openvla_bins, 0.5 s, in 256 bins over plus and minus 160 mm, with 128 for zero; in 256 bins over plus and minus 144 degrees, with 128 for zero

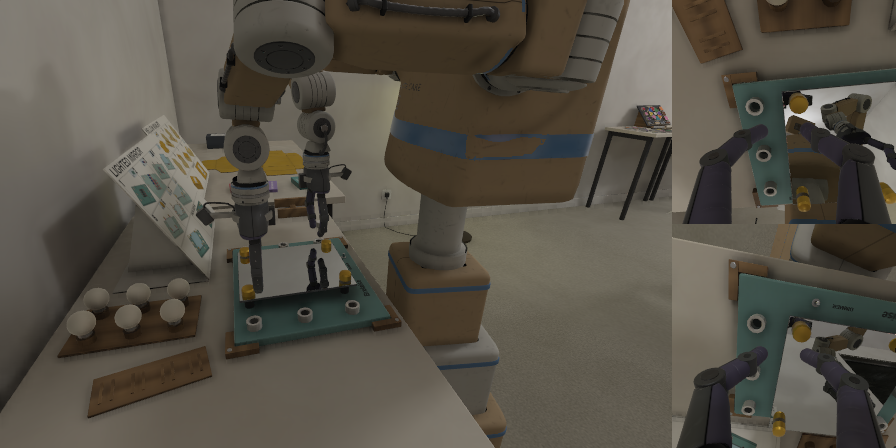R -46 7 838, -2 92 39, 39 36 -84, 35, tips 0 -26 146, 0 26 147. L -140 96 625, -1 92 40, -22 -39 89, 35, tips 0 26 146, 0 -26 147. Base. Camera 425, 1 -92 -39

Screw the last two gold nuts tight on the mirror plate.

86 117 148 129 82 108 70 128 128 128 128 128 128 171 136 107 128 80 108 69 128 128 128 128 128 128 128 128 128
